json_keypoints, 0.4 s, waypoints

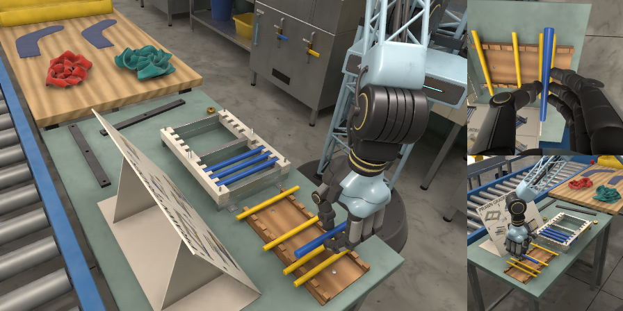R 740 114 879, -1 -5 -100, 34 94 -5, 8, tips 0 -16 175, 30 16 177, 0 16 177, -30 15 178. Base. Camera 1230 182 1415, -65 -43 -63, -59 81 5
{"arm": {"points": [741.8, 119.4, 999.0, 735.3, 100.4, 879.9, 744.9, 127.2, 878.5], "thumb": [0.0, -16.0, 174.6], "index": [30.3, 16.1, 177.3], "middle": [0.0, 15.8, 177.5], "ring": [-30.3, 15.5, 177.8]}, "base": [0.0, 0.0, 0.000]}

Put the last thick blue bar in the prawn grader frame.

{"arm": {"points": [713.0, 23.9, 999.0, 707.2, 8.9, 879.7, 713.9, 27.7, 878.7], "thumb": [0.0, 1.6, 167.0], "index": [30.3, 6.1, 174.3], "middle": [0.0, 4.8, 173.0], "ring": [-30.3, 3.6, 173.2]}}
